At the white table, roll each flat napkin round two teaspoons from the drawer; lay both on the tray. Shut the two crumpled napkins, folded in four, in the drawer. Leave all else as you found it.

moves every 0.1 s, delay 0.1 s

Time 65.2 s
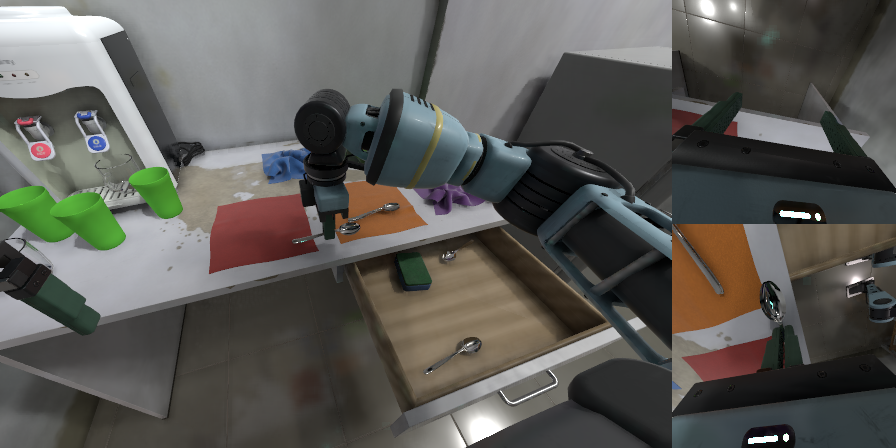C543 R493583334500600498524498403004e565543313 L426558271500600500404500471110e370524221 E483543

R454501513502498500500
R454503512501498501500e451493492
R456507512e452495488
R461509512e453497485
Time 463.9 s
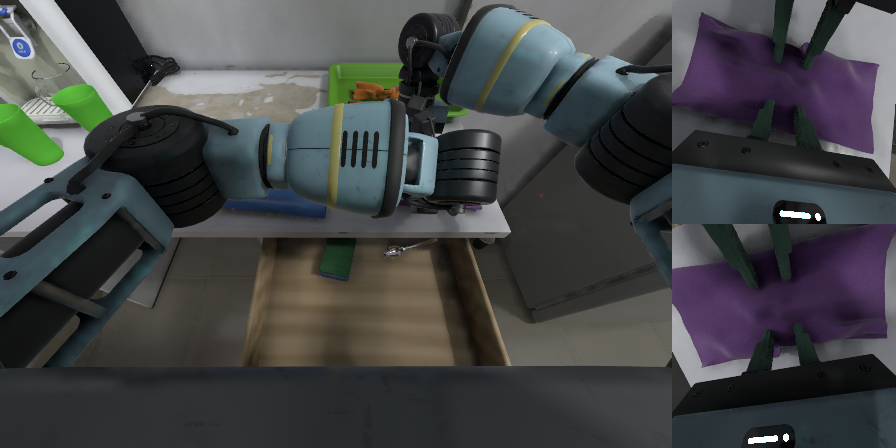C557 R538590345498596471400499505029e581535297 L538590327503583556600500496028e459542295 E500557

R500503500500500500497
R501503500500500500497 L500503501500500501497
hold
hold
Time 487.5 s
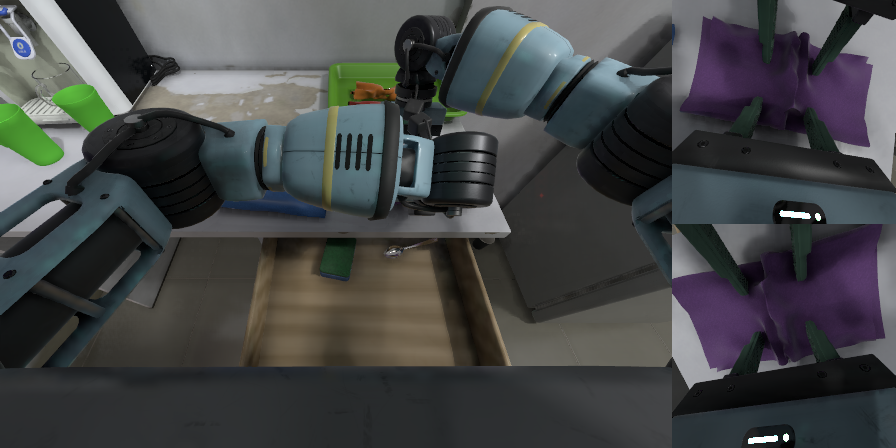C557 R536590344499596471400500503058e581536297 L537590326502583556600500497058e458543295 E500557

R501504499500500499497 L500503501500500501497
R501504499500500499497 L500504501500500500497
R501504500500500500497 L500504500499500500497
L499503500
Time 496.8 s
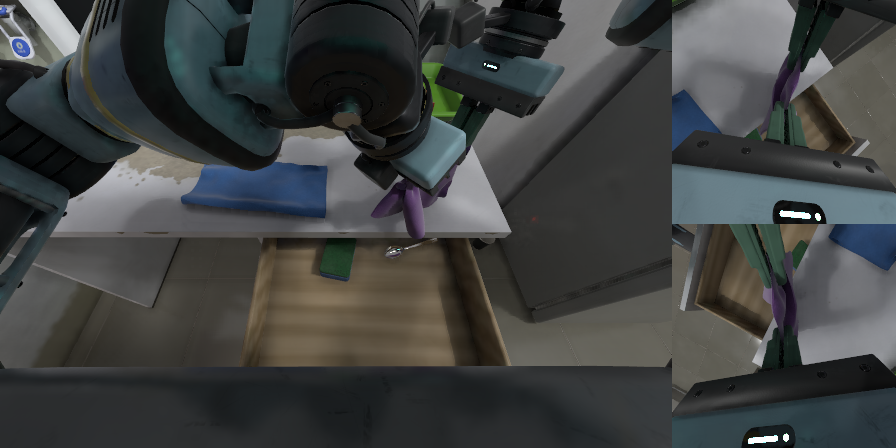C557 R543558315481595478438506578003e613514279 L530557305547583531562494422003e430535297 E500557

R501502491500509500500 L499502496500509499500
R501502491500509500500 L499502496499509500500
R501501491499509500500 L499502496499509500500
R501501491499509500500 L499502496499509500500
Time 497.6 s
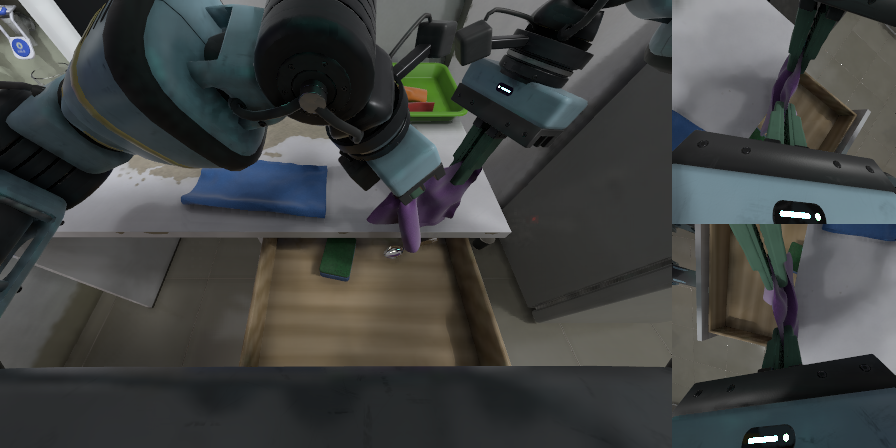C557 R543560307476595483462507592003e620514274 L529559302554583516538493408003e426540296 E500557

R501502491500509500500 L499502496500509500500
R502501491500509500500 L499502495500509500500
R501501491499508500500e507497492 L499502495499509500500
R501502491499509500500 L499502496499509500500
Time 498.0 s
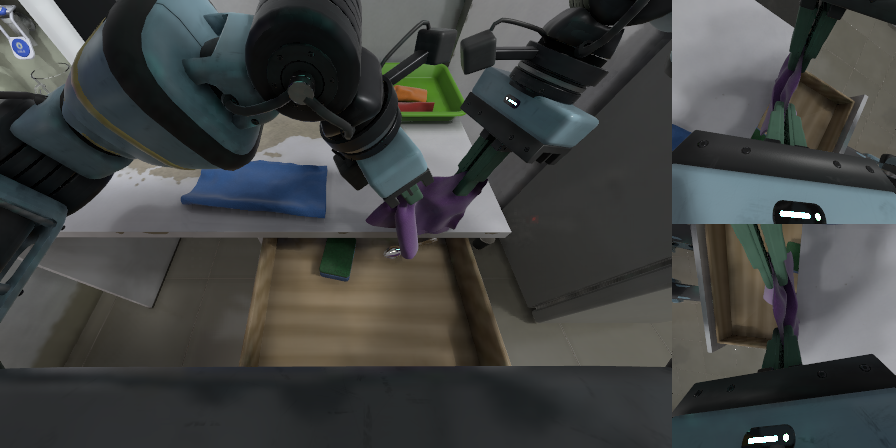C557 R544561303474595486475508597003e624514270 L528560300556583508525492404003e425541296 E500557

R501502491500509500500 L499502496499509500500
R501503491500509500500 L498503496500509500500
R501505492499508499500 L498504496500508500500
R501511494500506499500 L499511496500506500500
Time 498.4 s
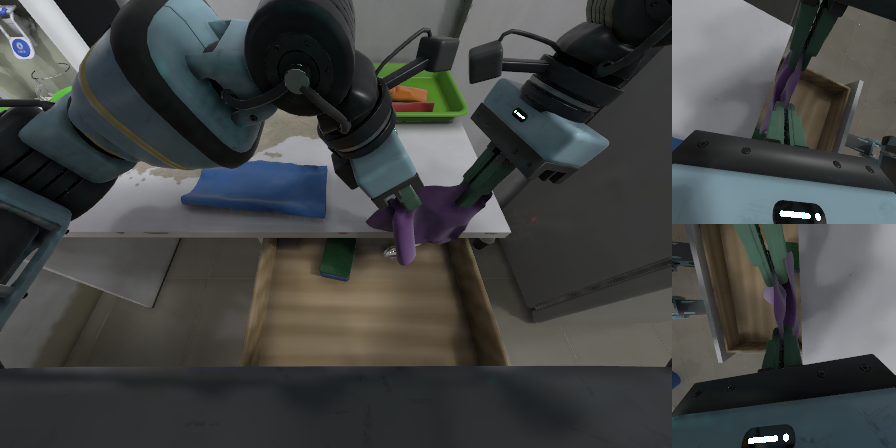C557 R544562299472595489488508599003e626514267 L527561298556583500512492401003e424544296 E500557

R502517495501504500500 L499518498500505500500
R501523496501504500500 L499522499501504500500
R501525497501503500500 L499524499501503500500e495511497
R501525497501502500500 L498525499501502501500
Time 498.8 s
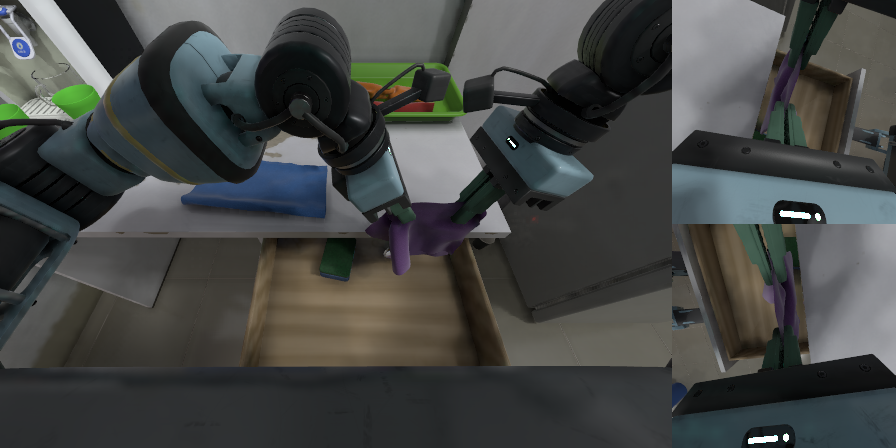C557 R544570297471595492495507600003e628518266 L527569297556582496504492400003e423549295 E500557

R501523498501502500500 L498524499502502501500
R501520498501502499500e501504500 L499520499
R501517498 L499517500501501500500
R501512499501501500500 L499512500
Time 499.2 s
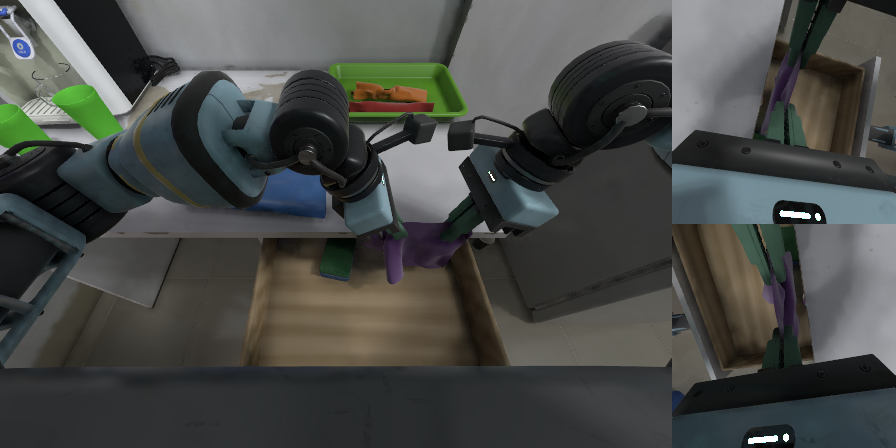C557 R544579296471596494499506600003e629521266 L527579296556583496502494400003e422554294 E500557

R501508500 L499507500500501500500
L499504500
R501501500
hold
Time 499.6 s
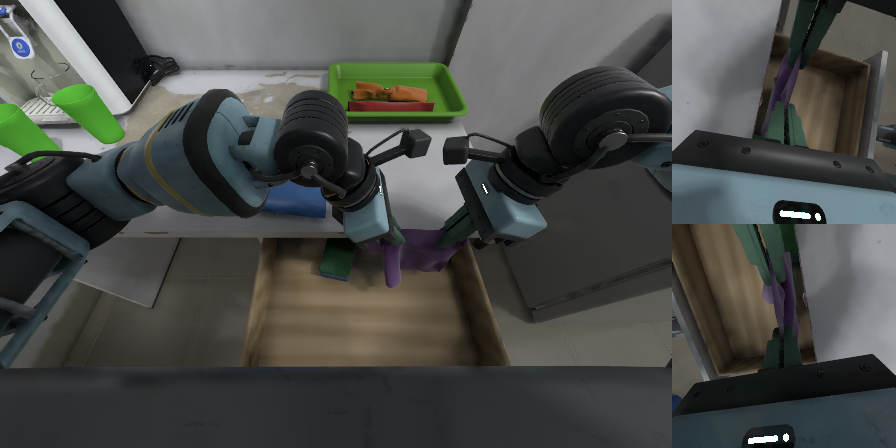C557 R544582296470595495500505600003e630522266 L528582296556582495500494400003e422555293 E500557

hold
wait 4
R501500499 L499500499
R501501497499500499500 L499500498499500501500
R501502495497500499500 L499501496498500501500
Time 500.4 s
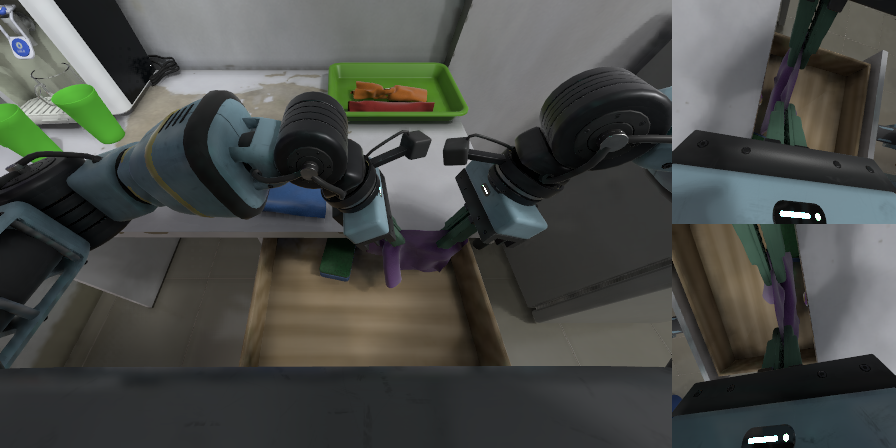C557 R544582295471595494500506600003e630522266 L528582295556583495500493400003e422555293 E500557

R501502493496499499500 L499502494497499500500
R501502491496499500500 L499503491496499500500
R501503490495500500500 L498502489495500501500
R502503488494500499500 L499503488494500501500
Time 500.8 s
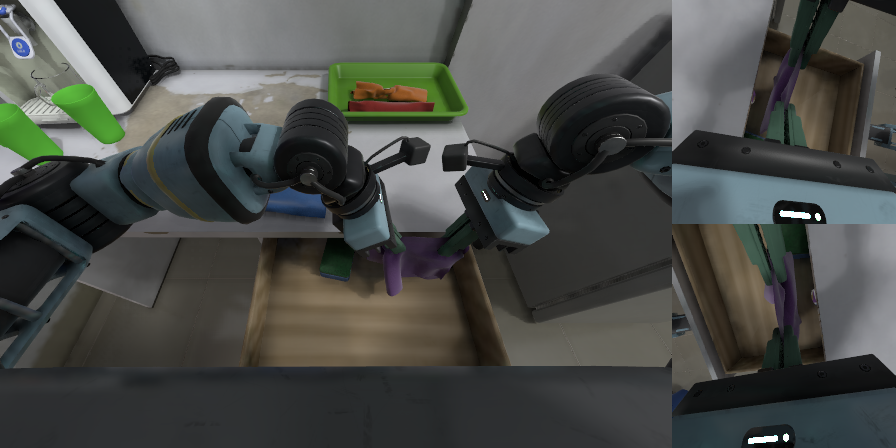C557 R544583292471595488500512599003e630523266 L527583292556582490500488401003e422557293 E500557

R502504487494499499500 L499503488494500500500
R501504487494499499500 L499503487494500500500
R501503487493500499500 L499503487494500501500
R501503487493500500500 L499504487494500501500
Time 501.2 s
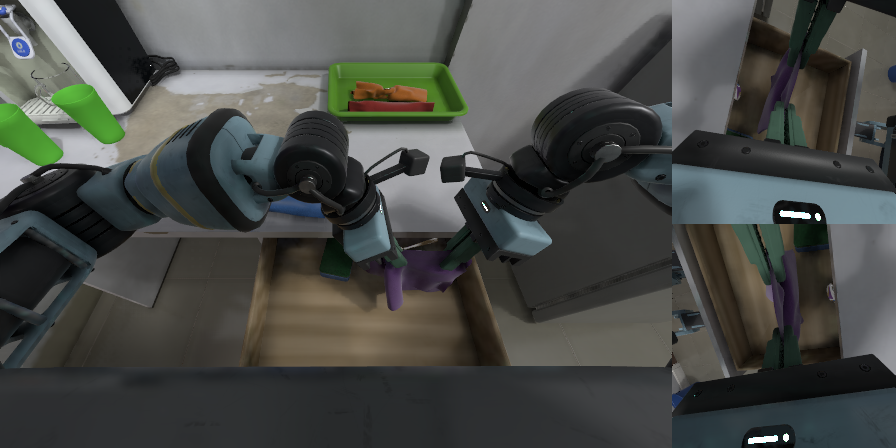C557 R544585286471594479500521598003e630524266 L527584286556581482500479402003e422559292 E500557

R501504487494500500500e500500500 L499504488494499500500
R502504487494499499500 L499503487493499500500
R501503487494499499500 L498503487493500501500
R501503487494500500500 L499503487494500501500
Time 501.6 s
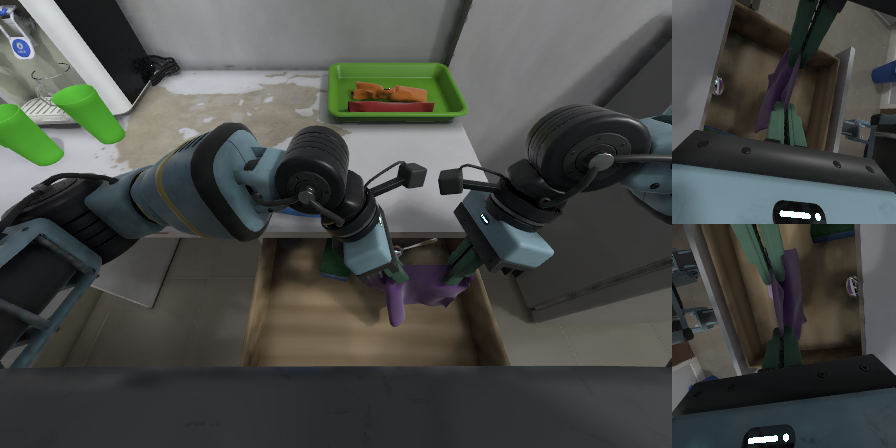C557 R545587280471591471500530595003e630525266 L527586280556579475501469405003e422562291 E500557

R502504487493500500500 L499503487494500501500
R502504486493499499500 L499504486494500500500
R501504485494499499500 L499505486494500500500
R501505484494500500500 L498505485494500501500
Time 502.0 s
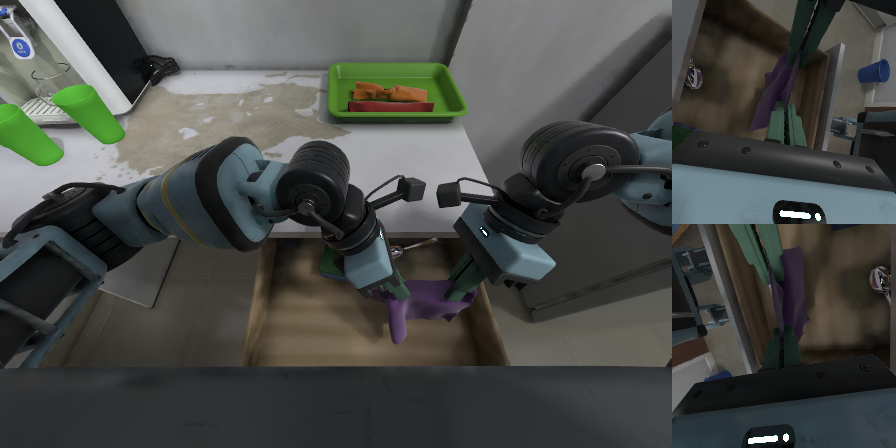C557 R545588274472588463500539592003e630527266 L528588274556576468501461408003e422566290 E500557

R502506484493500500500 L499505483494500501500
R502506483493499499500 L499506483494500500500
R501505483494499499500 L499506484493500500500e498506497
R501505483494500500500e502502498 L498506484493500501500
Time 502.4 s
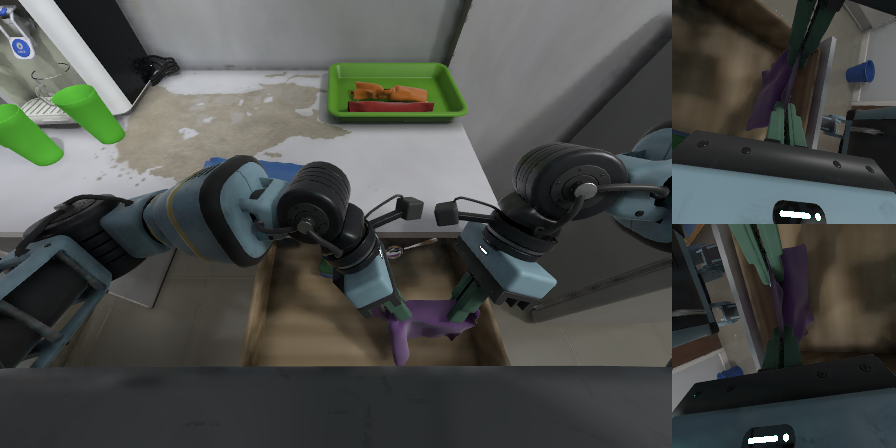C557 R545591267472585455500547588003e631529266 L528590267556573461501453412003e422569288 E500557

R502505483493500500500 L499505484494500501500
R501505483493499500500 L499505483494500500500
R501506484494499499500 L498506485494500500500
R501507491 L498507492498500501500
